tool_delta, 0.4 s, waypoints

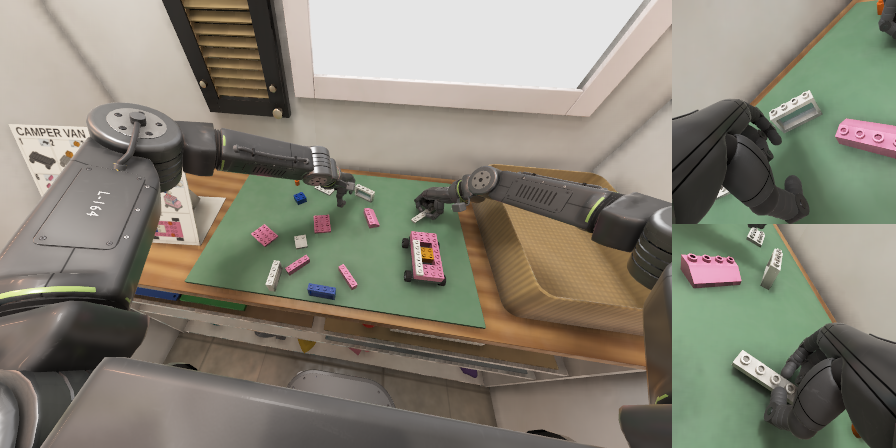R 266 516 449, -11 99 -8, -59 0 81, 5, tips 15 26 90, 15 50 91, 5 36 60, -8 34 53, -18 33 48. L 34 481 477, 14 99 -7, -43 -1 -90, 23, tips 13 -15 91, 13 -64 92, 5 -37 62, -8 -33 55, -18 -32 50. Base. Head 8 51. Camera 538, 0 78 62, 100 0 0

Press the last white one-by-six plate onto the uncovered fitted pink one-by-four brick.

R538469441503500478495t501507497i501495497m500500495r500500498l500500497 L412457493499497514500t500500500i500499501m500500500r500499499l500500500 B500500500 E499500
